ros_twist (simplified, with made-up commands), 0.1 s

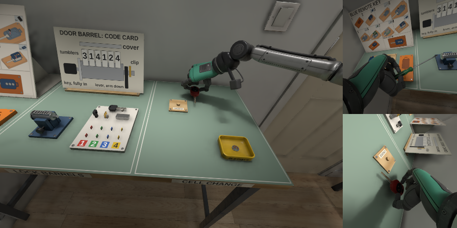R 654 -247 888, 39 -11 -91, 30 96 1, 20, tips 17 22 107, 17 69 108, 6 45 63, -10 43 56, -22 42 51. L 501 441 971, 4 -29 -96, -98 -17 1, 2, tips 18 -33 107, 19 -57 108, 7 -44 68, -10 -41 61, -20 -38 55. Base. Head -14 27. Camera 202 -22 1188, 71 -21 -67, -23 -97 6

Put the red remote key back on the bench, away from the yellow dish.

right_twist: {linear: {x: 0.023, y: -0.053, z: -0.054}, angular: {x: 0.00, y: 0.00, z: 0.63}}
right_gripper: {position: 0.005}
right_thumb: {thumb_x: 0.000, thumb_y: 0.000, thumb_z: 0.000}
right_index: {index_x: 0.000, index_y: 0.000, index_z: 0.000}
right_middle: {middle_x: 0.000, middle_y: 0.000, middle_z: 0.000}
right_ring: {ring_x: 0.000, ring_y: 0.000, ring_z: 0.000}
right_little: {little_x: 0.000, little_y: 0.000, little_z: 0.000}
left_twist: {linear: {x: 0.000, y: 0.000, z: 0.000}, angular: {x: 0.00, y: 0.00, z: 0.00}}
left_gripper: {position: 0.000}
left_thumb: {thumb_x: 0.000, thumb_y: 0.000, thumb_z: 0.000}
left_index: {index_x: 0.000, index_y: 0.000, index_z: 0.000}
left_middle: {middle_x: 0.000, middle_y: 0.000, middle_z: 0.000}
left_ring: {ring_x: 0.000, ring_y: 0.000, ring_z: 0.000}
left_little: {little_x: 0.000, little_y: 0.000, little_z: 0.000}
cmd_vel: {linear: {x: 0.000, y: 0.000}, angular: {z: 0.00}}
head: {pan: 0.00, tilt: 0.00}
